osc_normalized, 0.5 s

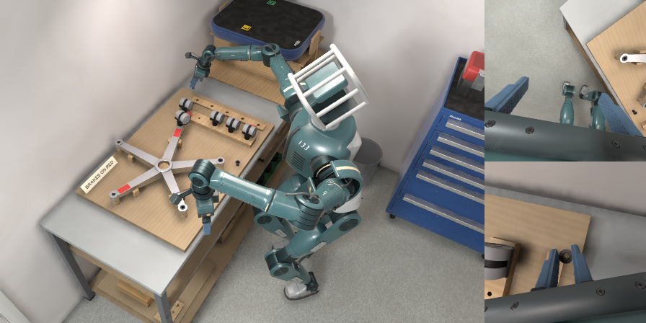R 420 -700 108, 41 -10 -90, -26 -97 -1, 20. L 508 261 368, 0 0 -100, 0 -100 0, 110. Base. Camera 594 982 1476, -17 -63 -76, -98 21 5

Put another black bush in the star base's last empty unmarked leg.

[0.062, -0.106, 0.205, -0.001, -0.003, -0.153, 1.00, 0.000, 0.000, 0.000, 0.000, 0.000, 0.000, -1.00, 0.000, 0.000, 0.000]
